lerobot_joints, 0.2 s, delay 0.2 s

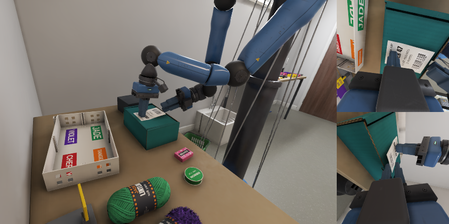R joints -52 -10 98 -65 -58 -18, 466 1 109, 93 -6 -37, 37 7 93, 14. L joints -23 25 77 -4 -96 -56, 572 20 98, 13 2 -99, -97 -19 -14, 0. Torso joints 786. Camera 743 599 386, -41 -81 -41, -91 40 10
{"right_j1.pos": -52.1, "right_j2.pos": -9.6, "right_j3.pos": 98.0, "right_j4.pos": -65.4, "right_j5.pos": -58.0, "right_j6.pos": -17.8, "right_grip.pos": 15, "left_j1.pos": -23.4, "left_j2.pos": 25.0, "left_j3.pos": 77.3, "left_j4.pos": -4.2, "left_j5.pos": -95.7, "left_j6.pos": -56.2, "left_grip.pos": 0, "t1.pos": 786.1}

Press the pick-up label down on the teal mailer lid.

{"right_j1.pos": -46.3, "right_j2.pos": -19.6, "right_j3.pos": 109.2, "right_j4.pos": -59.9, "right_j5.pos": -46.1, "right_j6.pos": -27.2, "right_grip.pos": 58, "left_j1.pos": -23.4, "left_j2.pos": 24.9, "left_j3.pos": 77.6, "left_j4.pos": -4.1, "left_j5.pos": -95.9, "left_j6.pos": -56.1, "left_grip.pos": 0, "t1.pos": 785.9}
